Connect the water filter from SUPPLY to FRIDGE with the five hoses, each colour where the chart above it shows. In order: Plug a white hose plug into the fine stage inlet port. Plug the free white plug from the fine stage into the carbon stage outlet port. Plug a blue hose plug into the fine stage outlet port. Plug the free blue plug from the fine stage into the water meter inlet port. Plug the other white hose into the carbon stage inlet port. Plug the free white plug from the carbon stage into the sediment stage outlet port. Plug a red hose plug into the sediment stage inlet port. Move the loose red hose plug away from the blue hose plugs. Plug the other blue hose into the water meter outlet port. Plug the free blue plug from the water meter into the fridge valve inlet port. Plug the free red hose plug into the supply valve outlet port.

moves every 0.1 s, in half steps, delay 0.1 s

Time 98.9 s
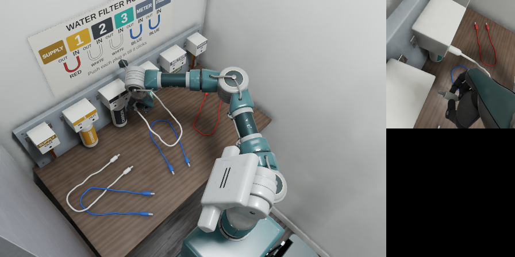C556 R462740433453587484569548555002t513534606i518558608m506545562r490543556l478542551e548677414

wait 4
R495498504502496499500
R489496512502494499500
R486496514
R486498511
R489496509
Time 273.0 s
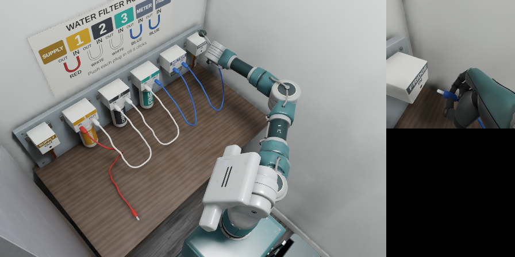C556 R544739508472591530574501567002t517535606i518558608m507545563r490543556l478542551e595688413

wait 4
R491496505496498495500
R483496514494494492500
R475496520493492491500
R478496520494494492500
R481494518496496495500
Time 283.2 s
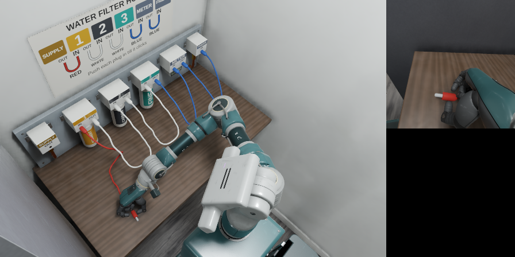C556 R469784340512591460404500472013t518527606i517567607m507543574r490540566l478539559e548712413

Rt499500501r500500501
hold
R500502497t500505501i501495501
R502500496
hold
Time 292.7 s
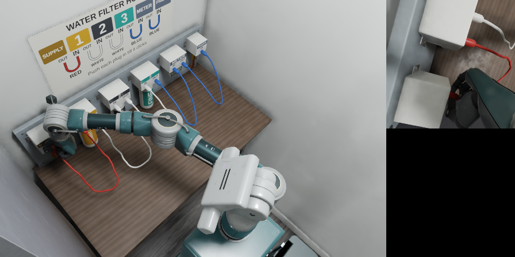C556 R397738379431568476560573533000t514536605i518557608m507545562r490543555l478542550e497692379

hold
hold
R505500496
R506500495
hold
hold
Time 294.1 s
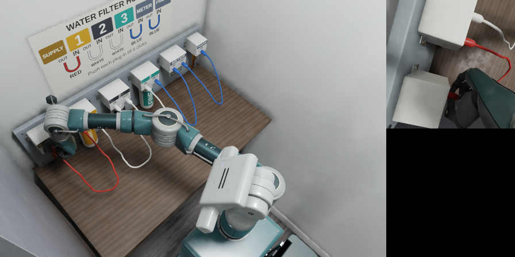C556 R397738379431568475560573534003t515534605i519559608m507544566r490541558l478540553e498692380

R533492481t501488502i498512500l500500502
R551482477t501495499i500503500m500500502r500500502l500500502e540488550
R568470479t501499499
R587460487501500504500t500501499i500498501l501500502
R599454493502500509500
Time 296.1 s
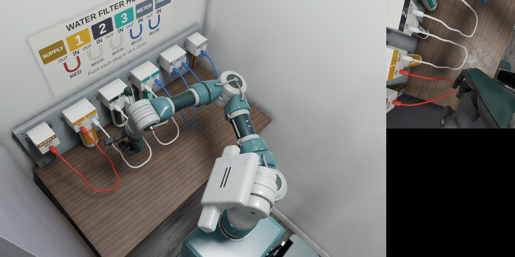C556 R454713374421557479548579538026t516519606i516575608m506544575r490540566l479539559e546683414

hold
hold
hold
hold
hold
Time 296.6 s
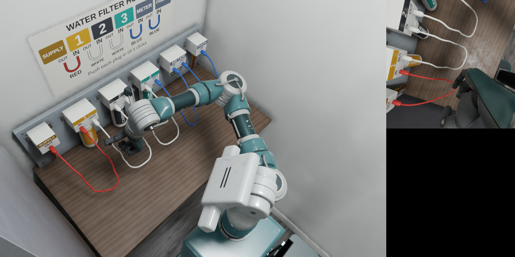C556 R454713374421557479548579538026t516519606i516575608m506544575r490540566l479539559e546683414

done
